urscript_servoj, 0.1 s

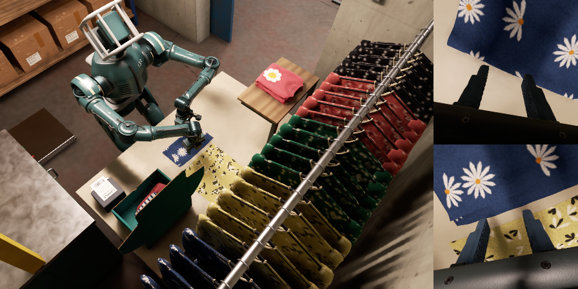R joints 89 4 -100 61 99 -84 -114, 520 6 66, -10 0 -100, 18 98 -2, 46. L joints 79 30 -88 111 77 -90 91, 399 74 66, 4 0 -100, 18 -98 0, 46. Torso joints 354. Base. Camera 1166 -603 1501, -34 42 -84, 75 66 3
servoj([1.5538, 0.0678, -1.7505, 1.0573, 1.7299, -1.4591, -1.9912]) # right
rq_move(149) # right
servoj([1.3717, 0.5225, -1.5286, 1.9341, 1.3513, -1.5749, 1.5854]) # left
rq_move(149) # left
set_torso([0.354])
set_base([0.000, 0.000, 0.0000])

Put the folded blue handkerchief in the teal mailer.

servoj([1.5218, -0.0063, -1.7810, 1.0001, 1.7106, -1.4004, -2.1055]) # right
servoj([1.3429, 0.4409, -1.5708, 1.8960, 1.2857, -1.5337, 1.5020]) # left
set_torso([0.357])
